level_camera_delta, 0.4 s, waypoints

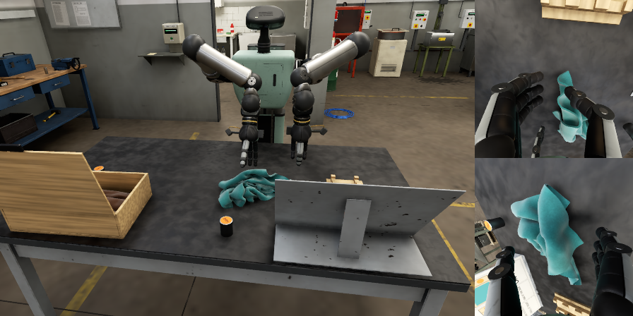R 21 564 1039, -9 89 -44, 21 45 87, 126, tips 0 -76 145, 23 74 147, 0 74 146, -23 74 147. L 225 553 1046, 0 100 -1, -16 -1 -99, 34, tips 0 27 145, 23 -25 146, 0 -25 146, -23 -25 146. Base. Camera 666, -1 46 89, 100 3 0

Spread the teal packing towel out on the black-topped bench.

R521518472495501501500t500500500i500500500r500500500 L498512492499500500501t500500500i500500500m500500500r500500500 B500500500
